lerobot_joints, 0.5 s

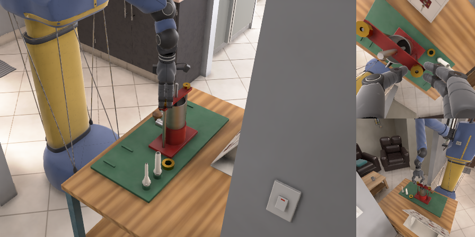R joints 121 25 -147 92 -47 26 -154, 857 -274 1139, 0 0 -100, 60 -80 -1, 37, tips 0 -30 176, 15 29 178, -15 29 178. Torso joints 893. Base. Camera 1561 -1261 2030, -42 65 -63, 82 58 5
{"j1.pos": 120.9, "j2.pos": 25.2, "j3.pos": -146.7, "j4.pos": 92.3, "j5.pos": -46.8, "j6.pos": 26.1, "j7.pos": -153.6, "grip.pos": 24, "thumb_x.pos": 0.0, "thumb_y.pos": -30.3, "thumb_z.pos": 176.4, "index_x.pos": 15.2, "index_y.pos": 28.9, "index_z.pos": 178.0, "middle_x.pos": -15.2, "middle_y.pos": 29.3, "middle_z.pos": 178.2, "t1.pos": 893.2, "forward.pos": 0.0, "left.pos": 0.0, "turn_left.pos": 0.0}

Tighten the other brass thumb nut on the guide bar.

{"j1.pos": 120.8, "j2.pos": 25.6, "j3.pos": -146.5, "j4.pos": 92.4, "j5.pos": -46.8, "j6.pos": 25.9, "j7.pos": -162.1, "grip.pos": 24, "thumb_x.pos": 0.0, "thumb_y.pos": -30.0, "thumb_z.pos": 176.4, "index_x.pos": 15.2, "index_y.pos": 28.5, "index_z.pos": 177.9, "middle_x.pos": -15.2, "middle_y.pos": 29.3, "middle_z.pos": 178.1, "t1.pos": 894.6, "forward.pos": -0.1, "left.pos": 0.0, "turn_left.pos": 0.0}
